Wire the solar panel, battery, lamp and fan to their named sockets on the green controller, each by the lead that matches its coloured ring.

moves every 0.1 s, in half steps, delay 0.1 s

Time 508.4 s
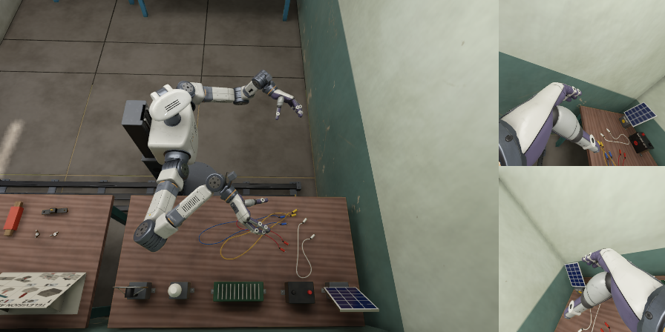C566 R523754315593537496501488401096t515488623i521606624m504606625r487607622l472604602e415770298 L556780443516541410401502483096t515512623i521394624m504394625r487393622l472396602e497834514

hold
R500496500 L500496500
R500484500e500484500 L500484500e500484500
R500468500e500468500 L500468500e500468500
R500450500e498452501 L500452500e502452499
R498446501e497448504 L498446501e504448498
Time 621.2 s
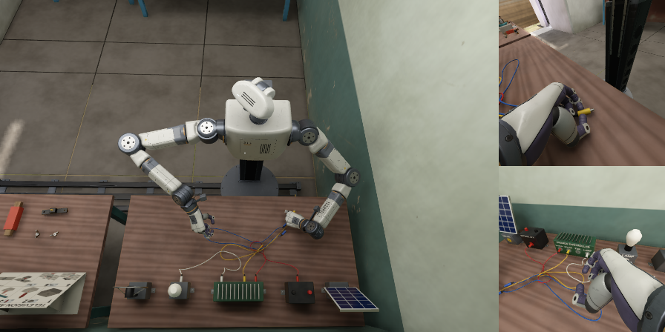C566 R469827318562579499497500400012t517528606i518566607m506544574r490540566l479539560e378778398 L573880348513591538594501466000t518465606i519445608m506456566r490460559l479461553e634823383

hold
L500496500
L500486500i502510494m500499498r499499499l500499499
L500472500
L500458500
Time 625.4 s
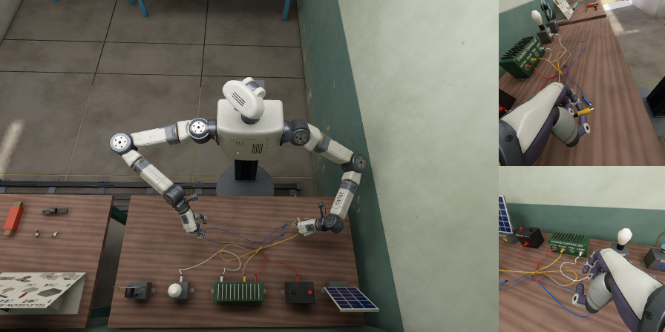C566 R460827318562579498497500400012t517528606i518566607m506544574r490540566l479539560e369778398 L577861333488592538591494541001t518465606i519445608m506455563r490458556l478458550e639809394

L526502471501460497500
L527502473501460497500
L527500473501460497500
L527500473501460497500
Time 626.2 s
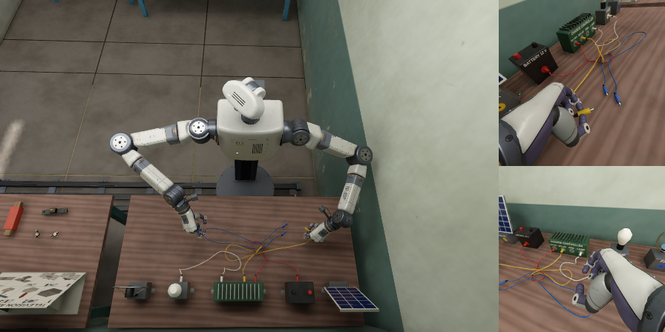C566 R460827318562579498497500400012t517528606i518566607m506544574r490540566l479539560e369778398 L587862321472591529554490583001t518465606i519445608m506455563r490458556l478458550e643802402

L524502472504460498500
L526502471502460499500
L528502472502460499500
L527504473502460499500e504486500
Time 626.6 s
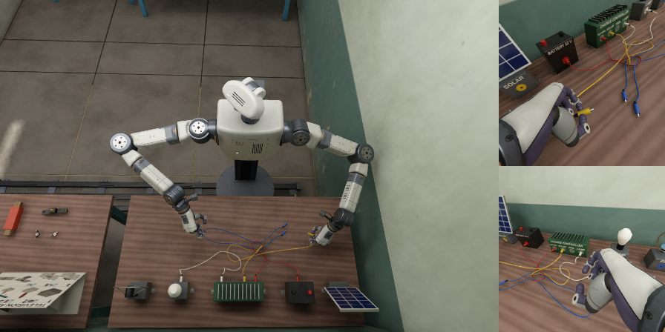C566 R460827318562579498497500400012t517528606i518566607m506544574r490540566l479539560e369778398 L592862315466591522529488595001t518465606i519445608m506455563r490458556l478458550e644800403

L525504474504458498500
L524502472504458498500
L524502472504458498500
L524504472502460499500
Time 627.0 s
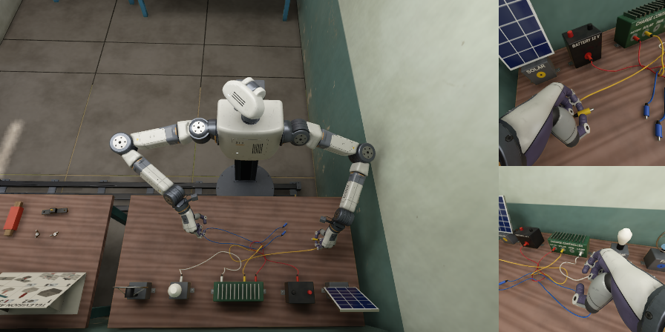C566 R460827318562579498497500400012t517528606i518566607m506544574r490540566l479539560e369778398 L597863310461591514502486599001t518465606i519445608m506455563r490458556l478458550e645798403

L524504472502458499500
L524504472503460501500
L521504471503460501500
L523504470503460501500
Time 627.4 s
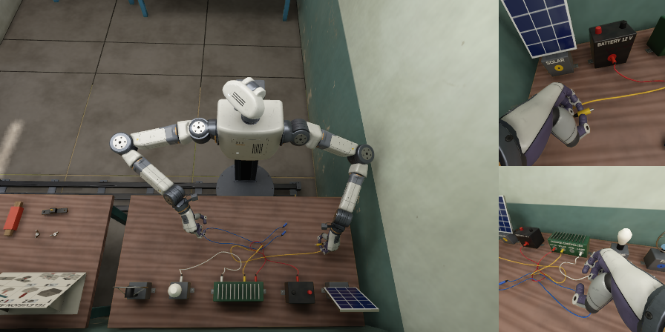C566 R460827318561579498497500400012t517528606i518566607m506544574r490540566l479539560e369778398 L601863304459591504475484595001t518465606i519445608m506455563r490458556l478458550e644800402

L521504471503458501500
L523506470503458501500
L522506473503458501500
L521506471503458501500
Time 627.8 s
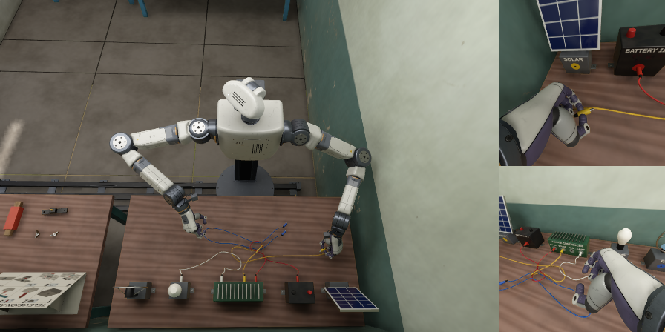C566 R460827318561579498497500400012t517528606i518566607m506544574r490540566l479539560e369778398 L606864298458591494449482584001t518465606i519445608m506455563r490458556l478458550e642804400

L519504472503460501500
L520506469503460501500
L520506469503460501500
L519508470503460501500
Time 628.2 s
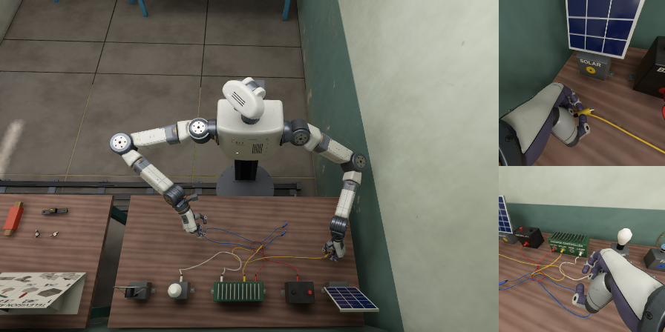C566 R460827318561579498497500400012t517528606i518566607m506544574r490540566l479539560e369778398 L610865291460590484428480566001t518465606i519445608m506455563r490458556l478458550e639810395

L519508470503458501500
L518508469501458502500
L515508468501458502500
L515508468502460504500
